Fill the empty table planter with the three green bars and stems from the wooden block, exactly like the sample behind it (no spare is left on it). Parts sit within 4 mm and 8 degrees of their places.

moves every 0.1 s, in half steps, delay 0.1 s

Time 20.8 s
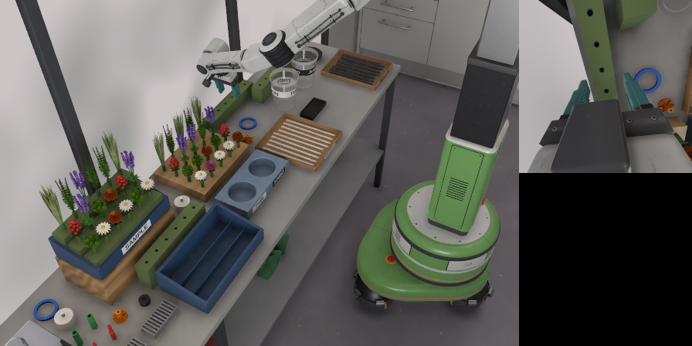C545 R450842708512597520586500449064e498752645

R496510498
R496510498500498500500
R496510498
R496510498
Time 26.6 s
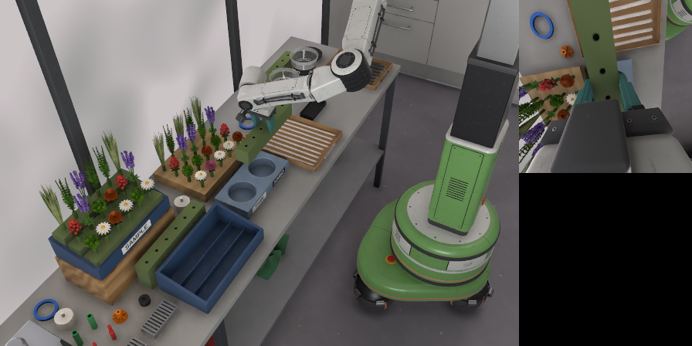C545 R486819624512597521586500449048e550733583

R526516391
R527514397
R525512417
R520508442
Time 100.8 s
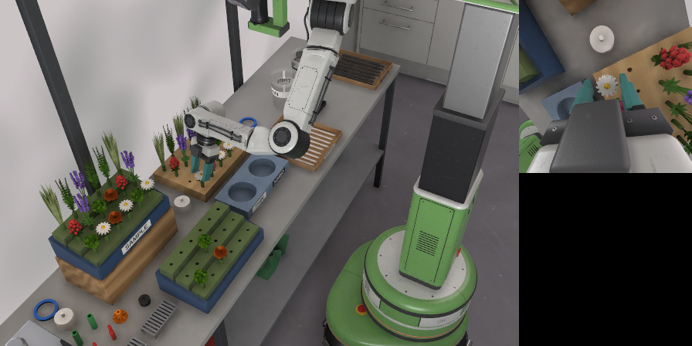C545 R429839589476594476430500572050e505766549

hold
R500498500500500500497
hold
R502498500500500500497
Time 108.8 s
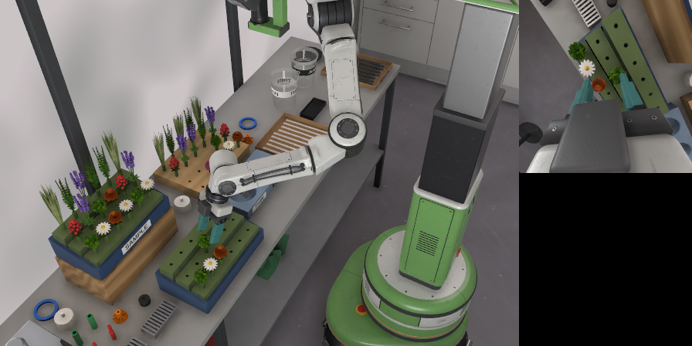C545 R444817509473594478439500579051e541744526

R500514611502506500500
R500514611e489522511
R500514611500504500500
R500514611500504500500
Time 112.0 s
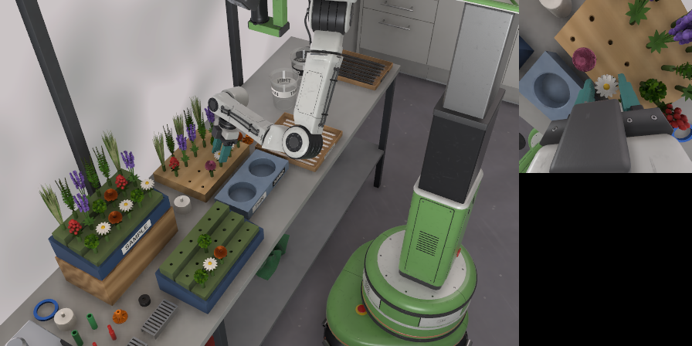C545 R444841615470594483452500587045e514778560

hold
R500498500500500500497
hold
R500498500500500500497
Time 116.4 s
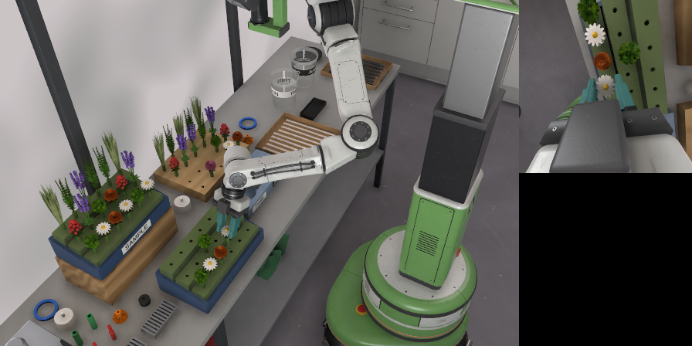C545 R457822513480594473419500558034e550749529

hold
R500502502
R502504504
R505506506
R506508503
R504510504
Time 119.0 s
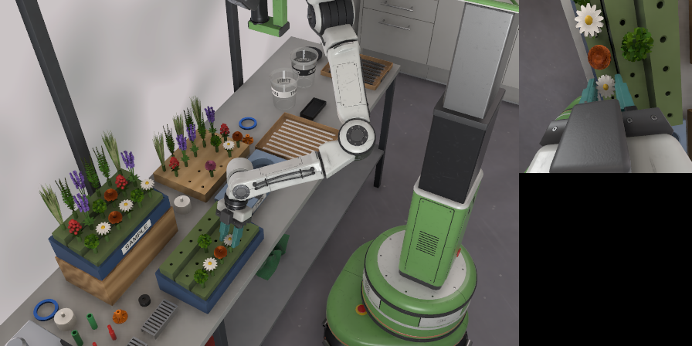C545 R458835514480594473419500558034e549754533

hold
hold
hold
hold
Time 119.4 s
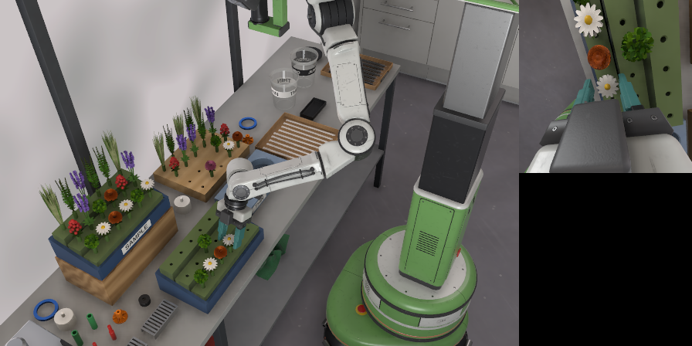C545 R458835514480594473419500558047e549754533

hold
hold
hold
hold
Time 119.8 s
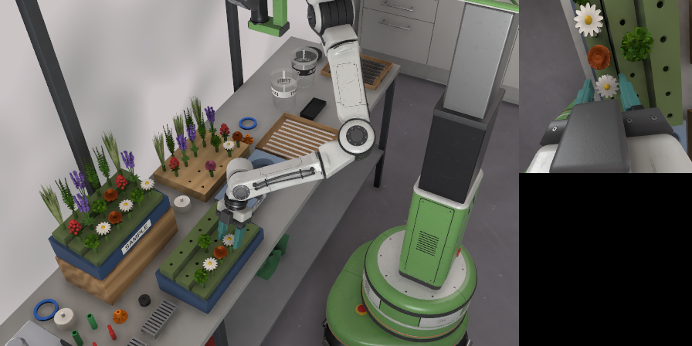C545 R458835514480594473419500558047e549754533

R500474500
R501448506500502500497
R499442524500508500500
R496454553500518500500
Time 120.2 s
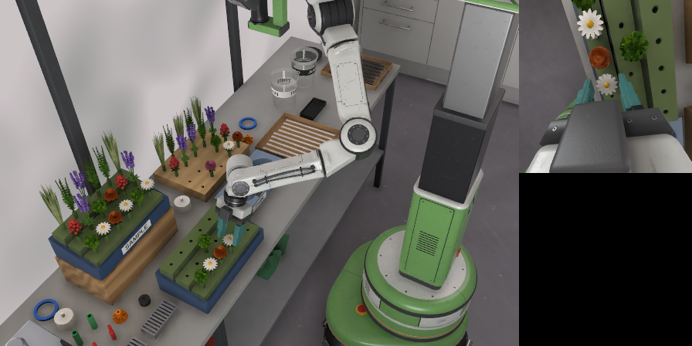C545 R458830514480594473419500559047e550752532

R491468583500526500500e505486491
R491480604500534500500
R488486614500536500500
R489488618500536500500
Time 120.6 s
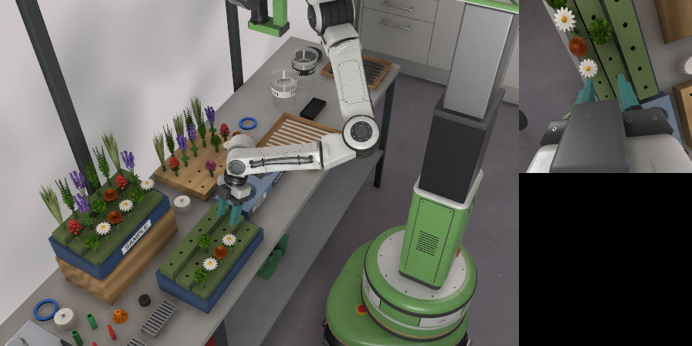C545 R456822529475594476431500572044e551749530

R489488620500538500500
R489488618500538500500
R489488618500538500500
R489486618500538500500e449504497
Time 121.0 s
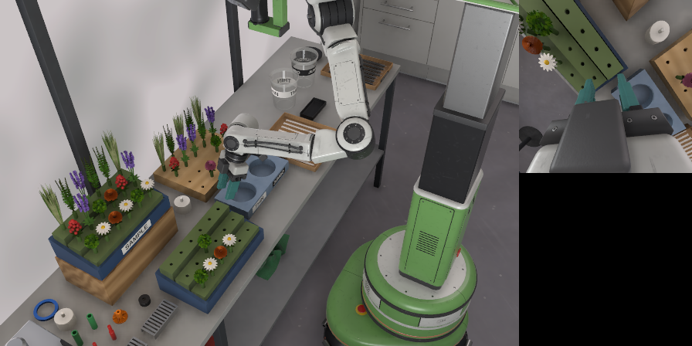C545 R454820551470594482449500586044e547750530

R489486618502538500500e442506500
R491486618502536498500e436510505
R491488620500536500500
R491488620500538500500
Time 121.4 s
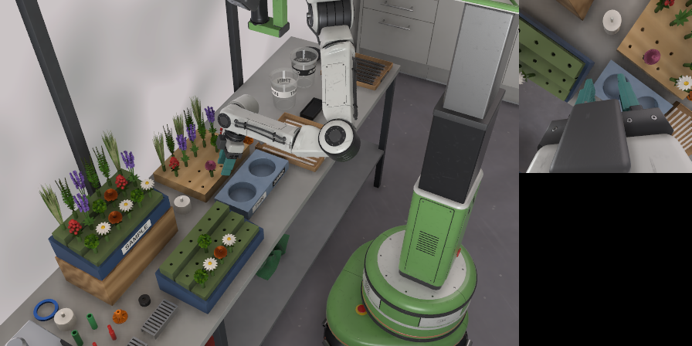C545 R452817578467594492477500597044e535752530

R491488618500538500500
R491486618500538500500
R491486620500538500500
R491486618502536500500
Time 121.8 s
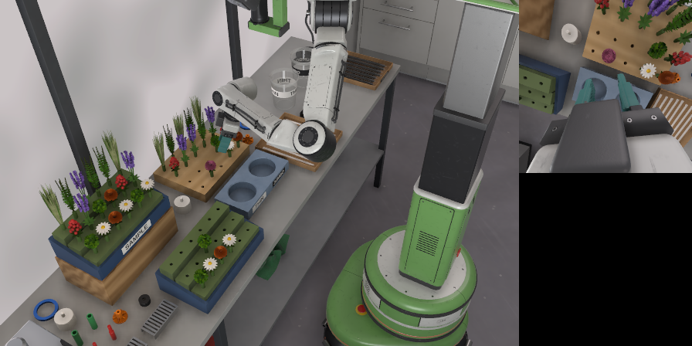C545 R450814603466594501504500600044e519756535

R491488618502536500500
R492488617500536500500
R492486617500538500500
R492486612500536500500
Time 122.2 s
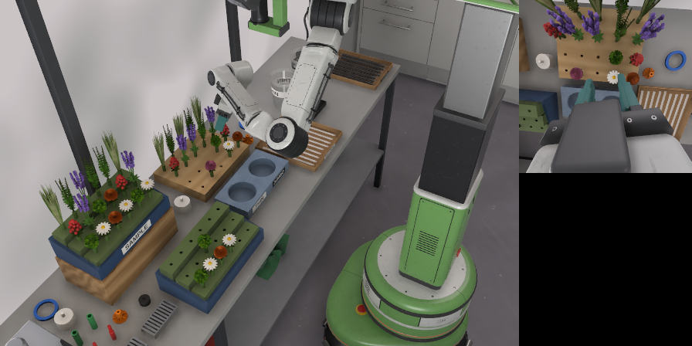C545 R448812628468594510530500595044e500760545

R493490589500528502500
R497492565502520502500
R497494532
R499498512500504500500
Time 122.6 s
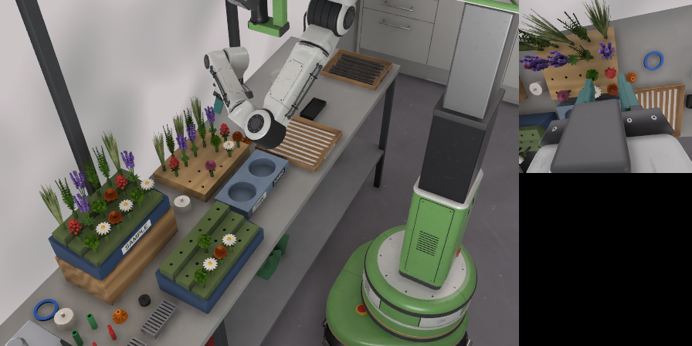C545 R447810647470594517550500587044e487762557

R500500500
hold
hold
hold
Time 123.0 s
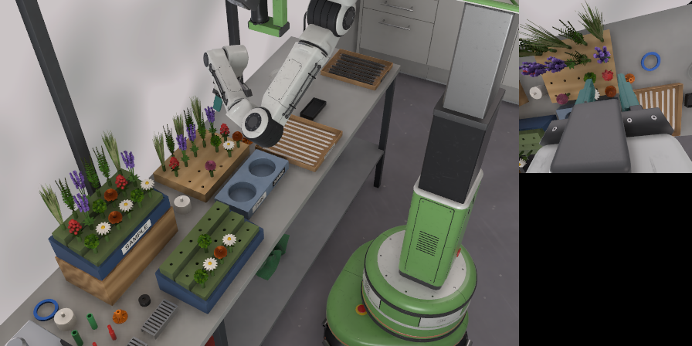C545 R447810648471594517551500586044e486762558

hold
R500500498
hold
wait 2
R500520500
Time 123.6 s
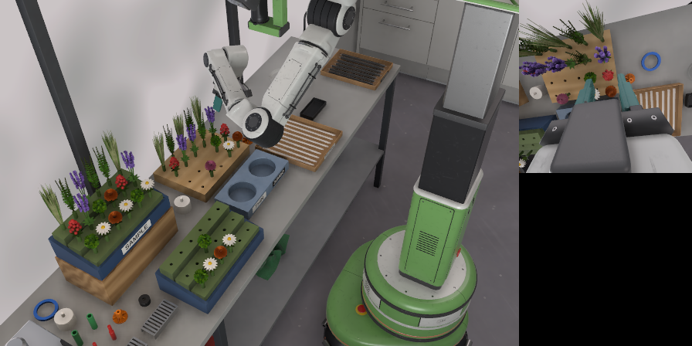C545 R447810648471594517551500586044e486762558

R500544500
R500562500e516514500
R502570500e516514502
R502574500
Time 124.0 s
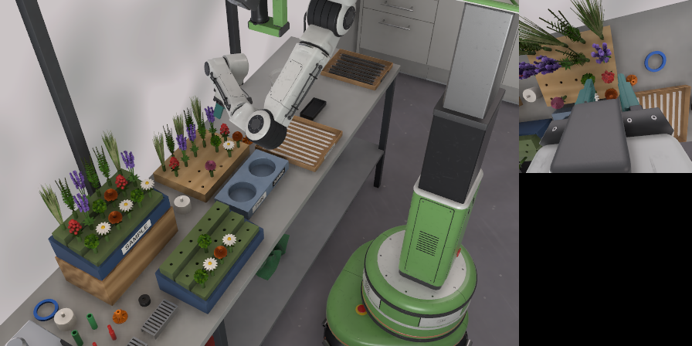C545 R446819648471594517551500586044e488764558

R500574500
R500566500
R502556502502500500497
R500544500
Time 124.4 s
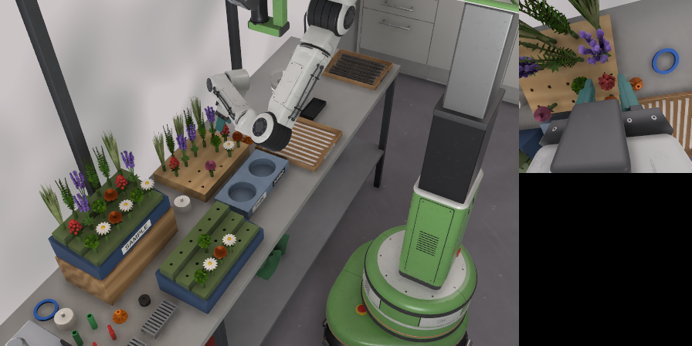C545 R447834648471594517551500586044e492767560

R500534500500500500500
R500518500
R500506500500500500497
hold
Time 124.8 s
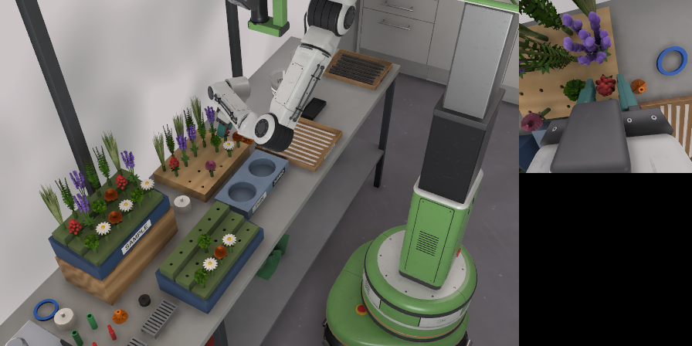C545 R447840648471594518551500586041e493769561

R500498500500500500497
R500498500
hold
R500500500500500500497
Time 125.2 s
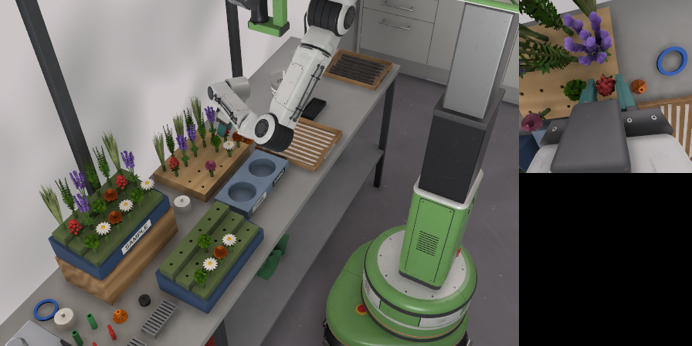C545 R447840648471594518551500586036e493769561

hold
hold
R502498500500500500497
hold
R500486500
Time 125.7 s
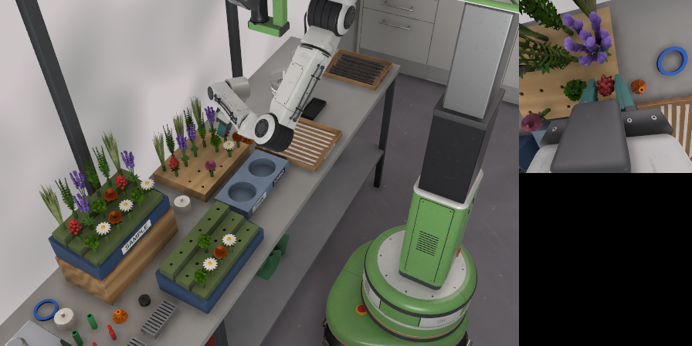C545 R447840648471594518551500586034e493769561

R500462500
R500432500500500500497
R500410500
R497398492
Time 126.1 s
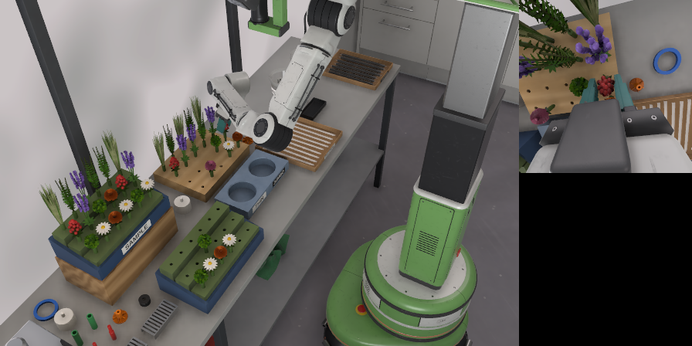C545 R447833648471594518551500586032e492767560

R494398481500498500500
R485410457500492500500
R474430428500486500500
R468452405500482500500
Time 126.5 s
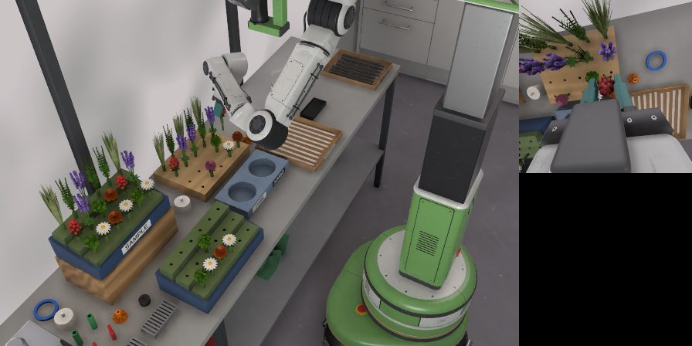C545 R445812644470594517549500587031e489761555

R465474395500480500500
R466492391500480500500e548470445
R468506389500480500500
R470514389500480500500
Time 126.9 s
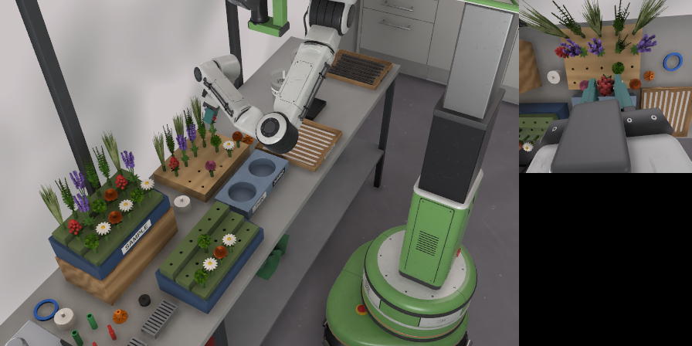C545 R438806623468594513537500593031e497755543

R472514388500480500500
R474510386498480500500
R476504386498480500500
R478502388500480500500
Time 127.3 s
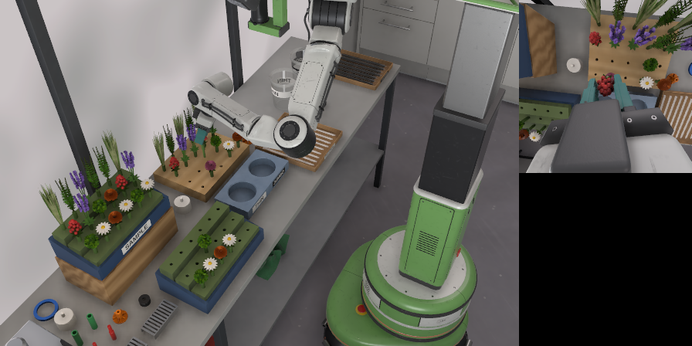C545 R432808599467594508523500597031e509751535

R480502386500480500500e540480476
R482502385500480500500e534478478
R484502385500480500500
R486500385500480500500
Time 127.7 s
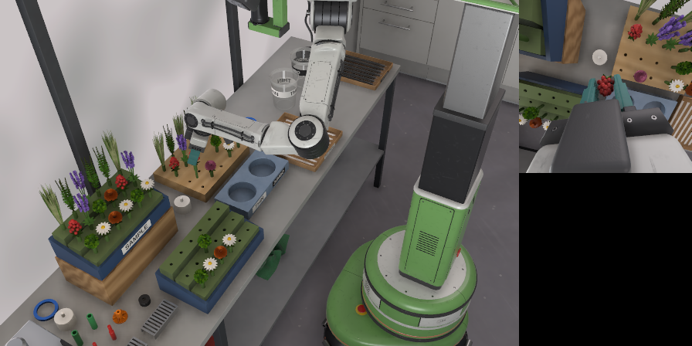C545 R428809576466594503509500600031e518747530

R488500385498480500500
R490502386498480500500
R492502386500480500500
R494500384500480500500e513486491
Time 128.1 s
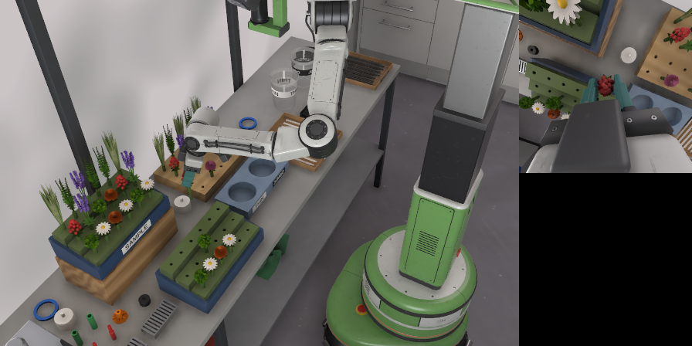C545 R425809552466594498495500600031e523745528

R496500384500480500500e509484491
R498498384498480500500e505486493
R502494385498480502500e503488494
R504494385500480502500e499488494
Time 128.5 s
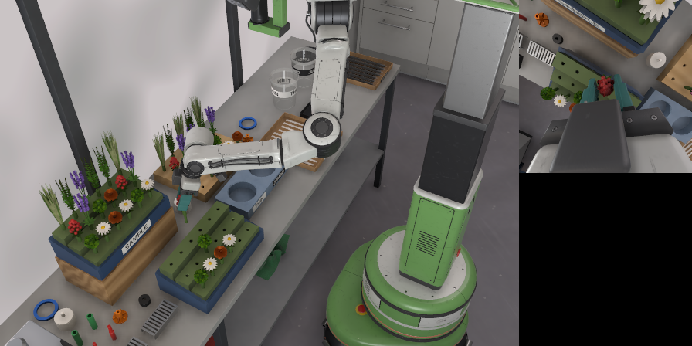C545 R424809528467594494481500598031e525743526

R504500385500480500500e492490497
R506506385498482500500e486494500
R508514388498482500500e478494500
R508524405500484500500
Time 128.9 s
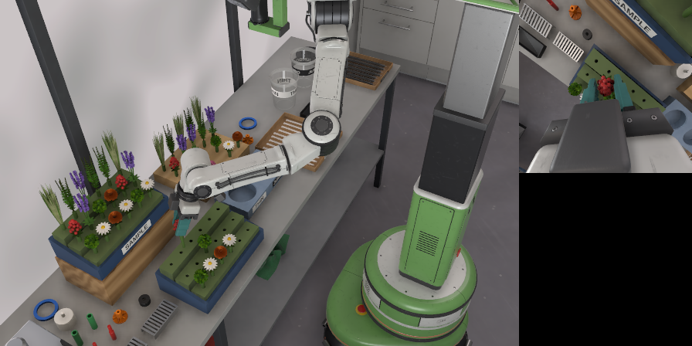C545 R425810504468594489467500594031e524741525

R505536437500488500500
R503538470
R501520490498498500500
R498504498
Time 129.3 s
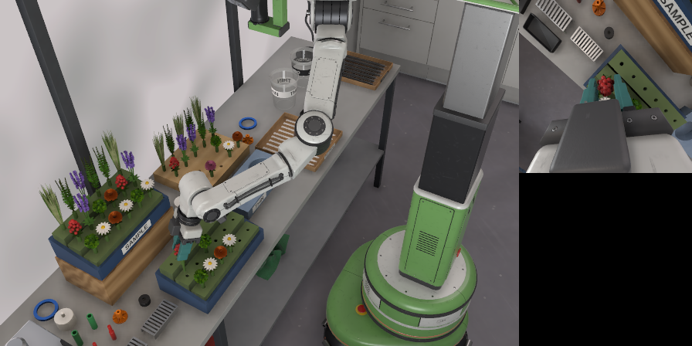C545 R426816489469594487459500591031e519742527

hold
hold
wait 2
R502502502
R504504504
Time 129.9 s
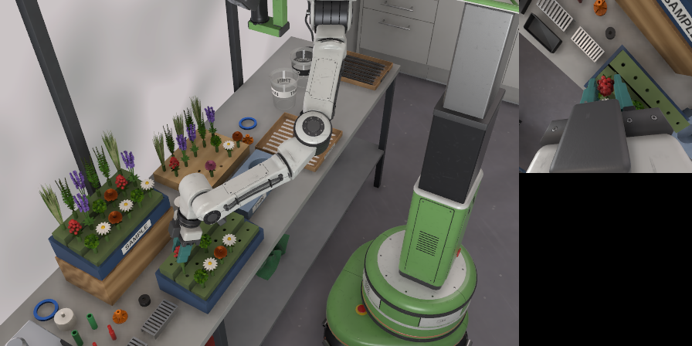C545 R426817489469594486459500591031e519742527

R506508503
R506508503
R506508503
R502508502
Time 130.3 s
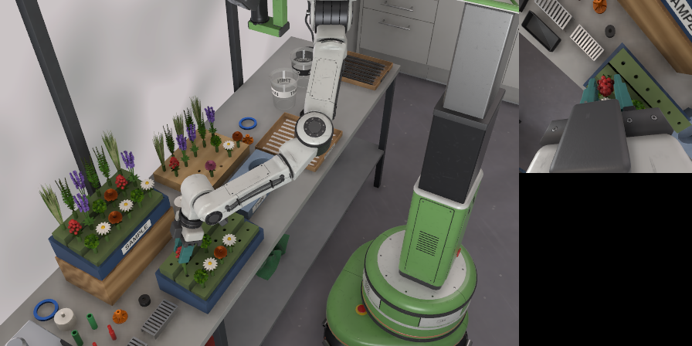C545 R427818489469594486459500591031e520743527

R500510500
R500512500
R500512500
R500510500
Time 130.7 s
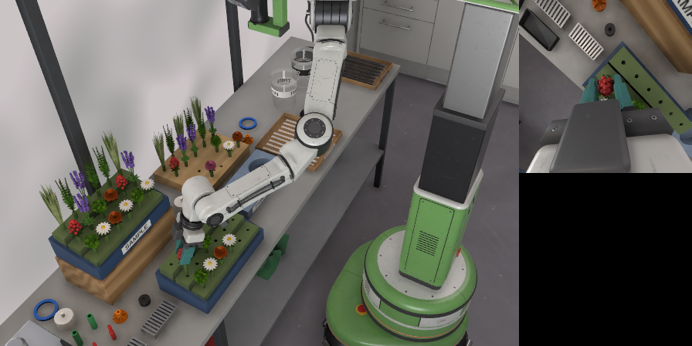C545 R427820489469594486459500591031e520744528

R500510500
R500510500
R500510500
R500510500
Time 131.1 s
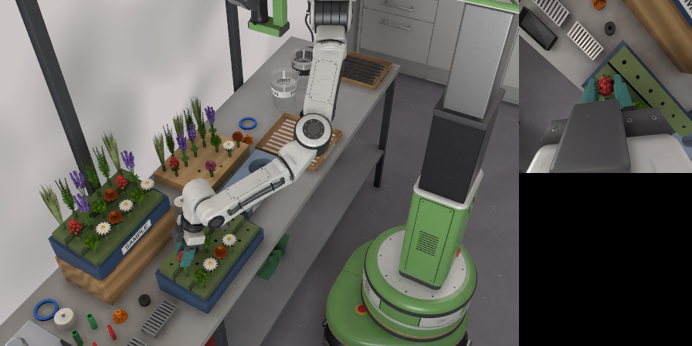C545 R427823489469594486459500591031e519745529

R502512500
R502512500
R500510500
R500510500
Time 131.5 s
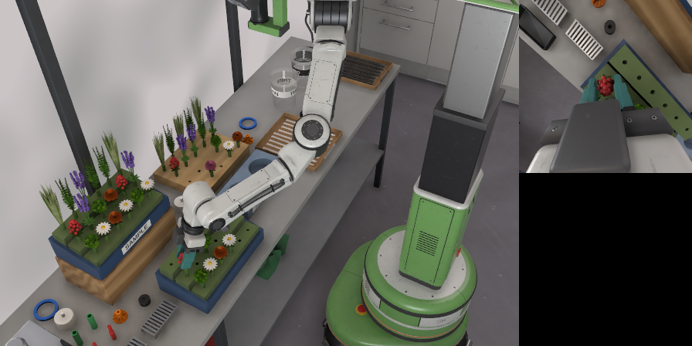C545 R427825489469594486459500591031e518747529

R500510502
R500512502
R500512500
R500510500
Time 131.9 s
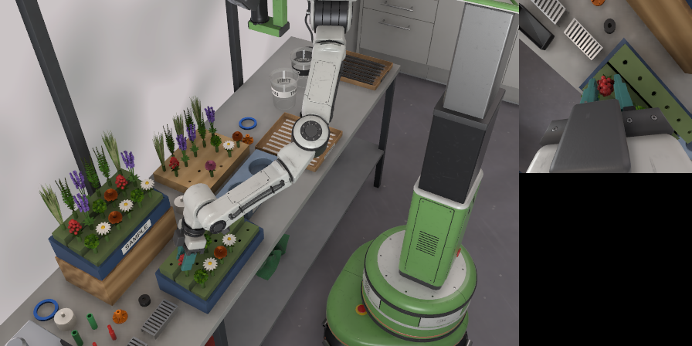C545 R427827490469594486459500591031e518748530

R500506500500500500513
R500504500
hold
hold
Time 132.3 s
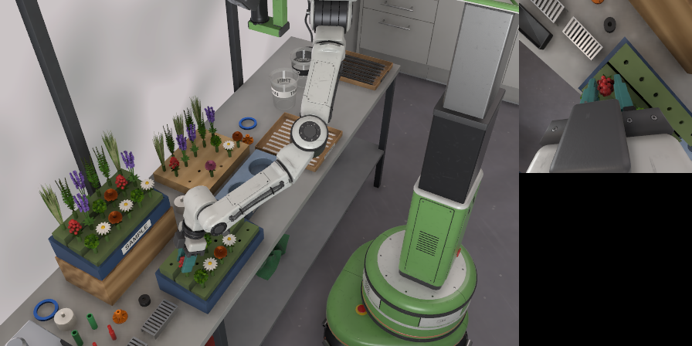C545 R427829489469594486459500591031e517748531

hold
hold
hold
hold
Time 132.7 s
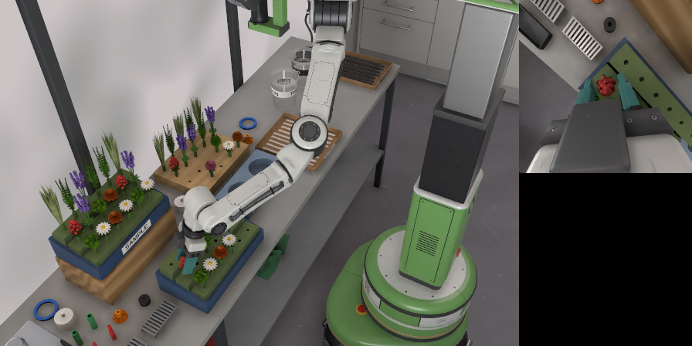C545 R427829489469594486459500591044e517748531

hold
R500476500
R500448502500500500507e518474482
R501424510500502500500e527464475
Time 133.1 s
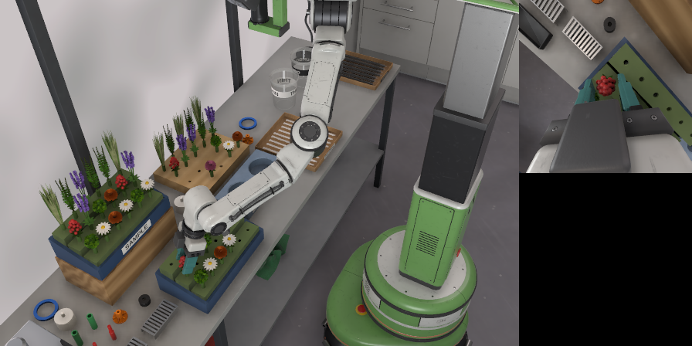C545 R427829489469594486459500591044e517748530

R503420526502504500500e536464476
R504442560502512498500
R508472592502518498500
R510492610502520498500
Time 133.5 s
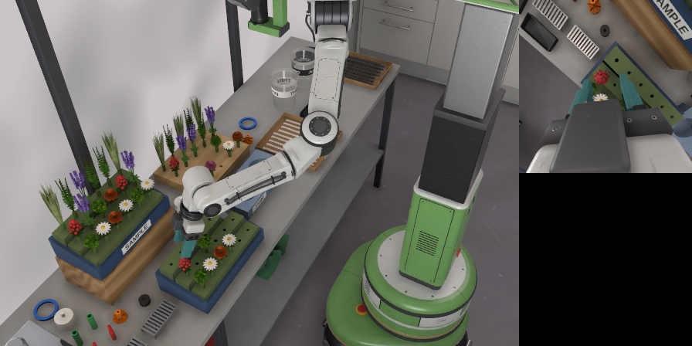C545 R427814493468594487461500592051e524741526

R510498612502522498500e524506499
R508498612502522496500
R508498612502522496500
R508498614502522498500
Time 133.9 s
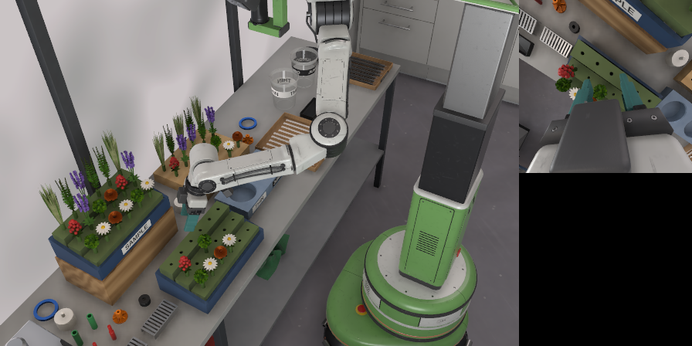C545 R429812518469595492477500597051e529743526

R510498614502520498500e498506504
R510498612500520498500e490502503
R510496612500522496500e484504504
R508498612502522496500e479508506
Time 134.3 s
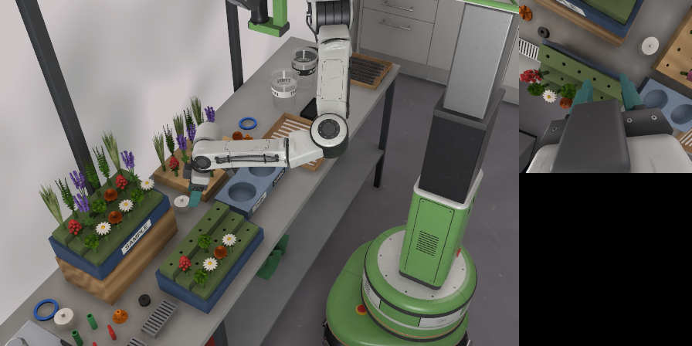C545 R431812541470595497491500600051e530744526

R508498612502522496500e473508507
R510496610500520498500e467506508
R510496612500520498500
R510496612502522498500
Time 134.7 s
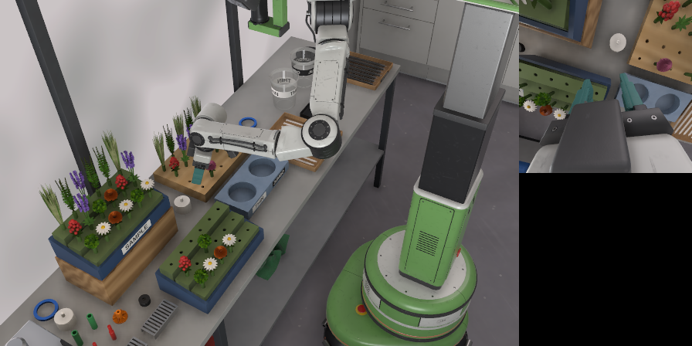C545 R433811565472596502507500600051e524746528

R510498612502522496500
R510498612500520496500
R510498612500520498500
R510498610500522498500
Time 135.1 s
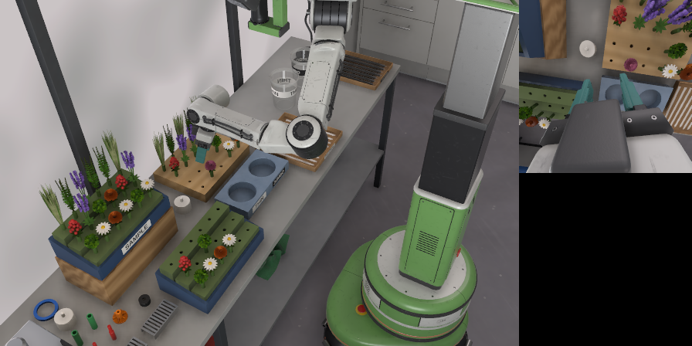C545 R435811588474596506522500598051e514749532

R510496610500522498500e429510536
R510496610500522496500
R510496612500520496500
R510496610500520498500
